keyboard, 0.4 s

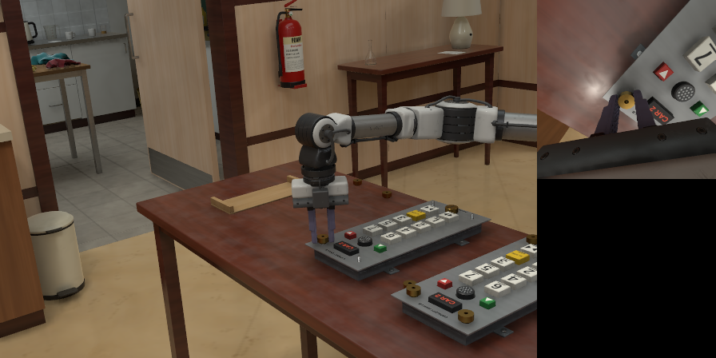R 70 534 1264, 1 100 0, 100 -1 -3, 24. Base. Camera 585, -2 30 95, 100 8 0

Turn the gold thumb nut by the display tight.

> a1 e50 x6
